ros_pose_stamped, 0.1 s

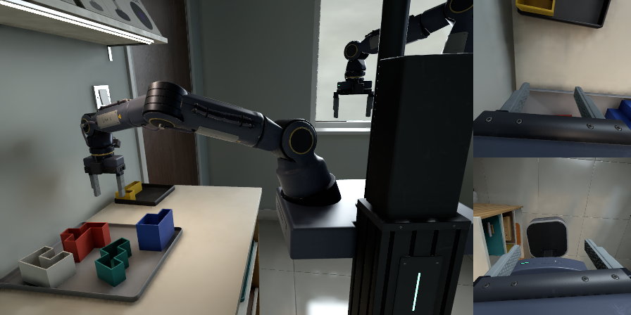R 367 -84 299, 0 0 -100, 0 -100 0, 110. L 141 767 100, 0 0 -100, -15 -99 0, 77. Base. Camera -675 338 431, 96 2 -27, 1 -100 -3
right_pose: {position: {x: 0.3674, y: -0.0839, z: 0.2986}, orientation: {x: 1.000, y: 0.000, z: -0.001, w: 0.001}}
right_gripper: {position: 0.1100}
left_pose: {position: {x: 0.1408, y: 0.7670, z: 0.1000}, orientation: {x: 0.997, y: -0.077, z: 0.002, w: 0.001}}
left_gripper: {position: 0.0765}
base: {forward: 0.0000, left: 0.0000, turn_left: 0.000}

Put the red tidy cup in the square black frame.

right_pose: {position: {x: 0.3674, y: -0.0840, z: 0.2986}, orientation: {x: 1.000, y: 0.000, z: -0.001, w: 0.000}}
left_pose: {position: {x: 0.0867, y: 0.7718, z: 0.1000}, orientation: {x: 0.998, y: -0.059, z: 0.002, w: 0.001}}
